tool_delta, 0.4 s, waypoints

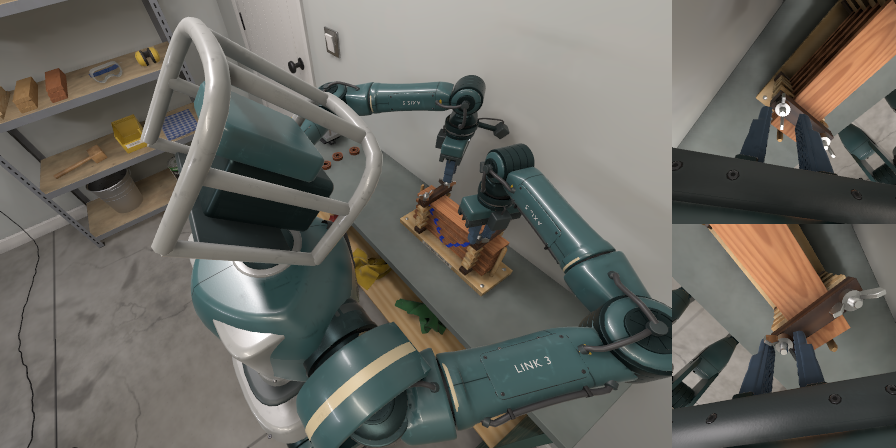R 260 587 426, 0 100 0, 99 0 15, 22. L 232 555 607, -1 100 0, -48 -1 -88, 27. Base. Camera 750, -8 76 64, 99 11 0

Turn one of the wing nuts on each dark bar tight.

R500500500500500503515 L500500500
